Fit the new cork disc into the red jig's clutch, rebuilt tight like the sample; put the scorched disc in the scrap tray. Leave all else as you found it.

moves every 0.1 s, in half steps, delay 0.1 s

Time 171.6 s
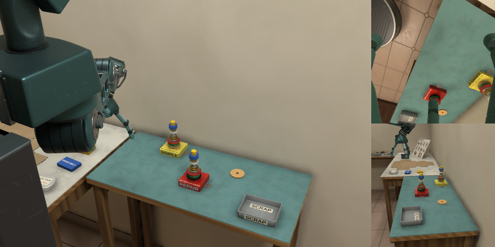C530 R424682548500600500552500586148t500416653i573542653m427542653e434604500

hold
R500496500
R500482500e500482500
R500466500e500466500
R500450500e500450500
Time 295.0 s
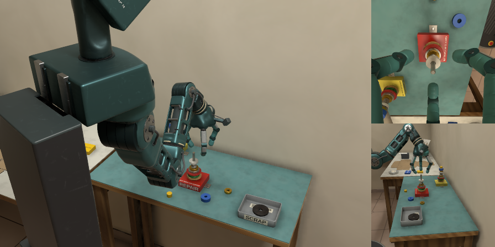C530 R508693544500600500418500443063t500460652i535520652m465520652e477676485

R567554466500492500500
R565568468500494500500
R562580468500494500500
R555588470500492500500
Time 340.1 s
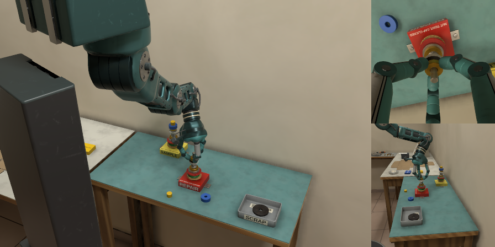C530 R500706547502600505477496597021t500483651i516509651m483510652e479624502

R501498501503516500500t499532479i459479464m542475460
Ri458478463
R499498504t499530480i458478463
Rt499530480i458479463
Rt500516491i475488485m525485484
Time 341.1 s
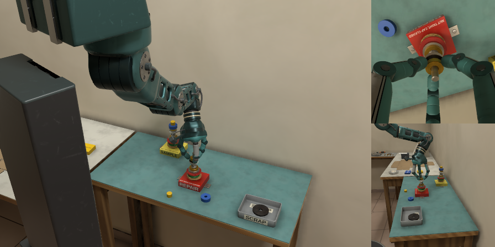C530 R500706548502600506483495598026t500481652i520511652m481511653e479624502

R500500500500492500500t500491500i507504500m492504500
R500500500497482500500t500487500i509505500m491505500
R499500499494460500500t500488501i507504500m493504500
R500498503490430502500t500495501
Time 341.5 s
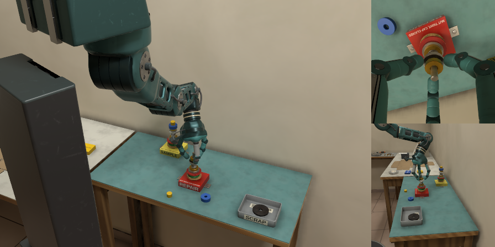C530 R500706548502600505474496597043t500470652i526515652m474515652e478624502

R500500500490406502500
R500498503494394500500
R498500496499398499500
R500498497501420499500
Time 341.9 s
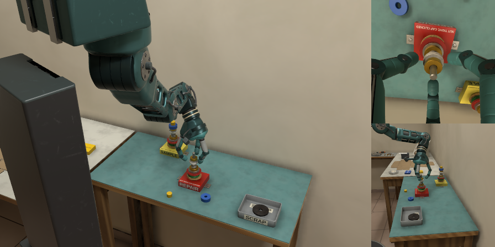C530 R500706548499600500421500561048t500467652i528516652m472516653e473634494

R500496497501442499500
R500490500500456500500
R500478500500460500500
R500458500500462500500
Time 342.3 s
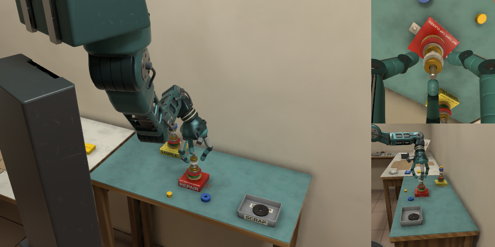C530 R500704548500600500403500524048t500468652i528516652m472516653e471641487

R501442496500462500500
R504440487500462500500
R509452476500460500500
R514476467500460500500
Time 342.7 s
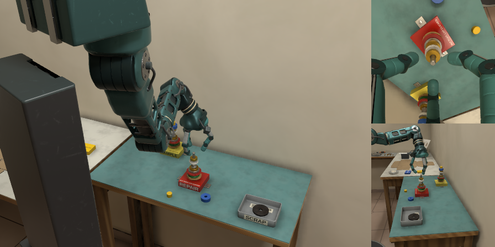C530 R500693546500600500400500497048t500468652i528516652m472516653e470645480

R518504457500460500500
R521536451500462500500
R521558448500462500500
R521572448500462500500
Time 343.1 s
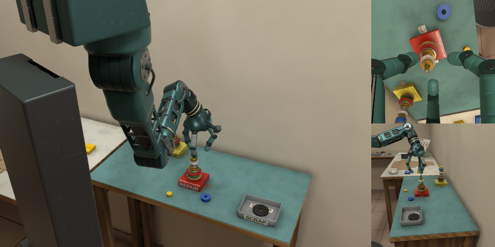C530 R504696537500600500405500469048t500468652i528516652m472516653e470651467

R521578448500460500500
R521584451500460500500
R518586457500462500500
R514586467500462500500
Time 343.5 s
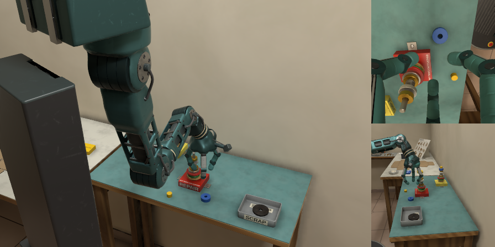C530 R508712527500600500417500444048t500468652i528516652m472516653e469655455

R509574478503466500500
R502554489503478500500
R500530497
R500512500
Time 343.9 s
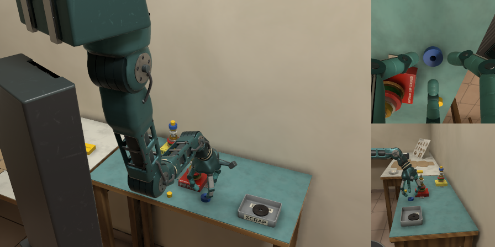C530 R510726523500600500430500428048t500468652i528516652m472516653e469656452

R501502501500500500500
R500500500
hold
hold
hold
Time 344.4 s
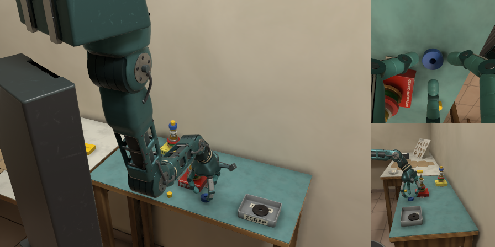C530 R510727523500600500430500428048t500468652i528516652m472516653e469656452

R500500503
hold
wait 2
R500510500
R501520499
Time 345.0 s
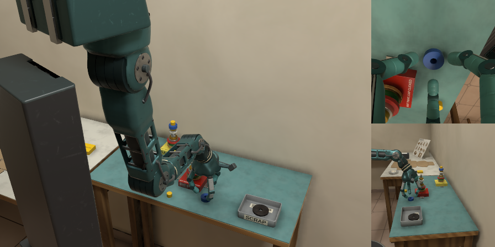C530 R510727524500600500430500428048t500468652i528516652m472516653e469656453

R501526499
R500524500
hold
R499506499
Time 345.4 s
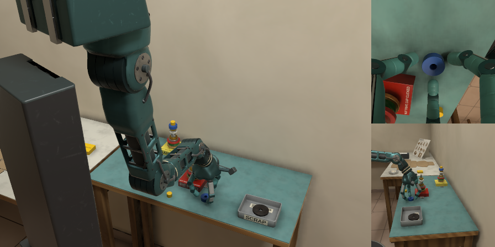C530 R510732524500600500430500428048t500468652i528516652m472516653e470655454

hold
hold
Rt500503500i498499500m503499500
Rt500505500i496498500m504497500
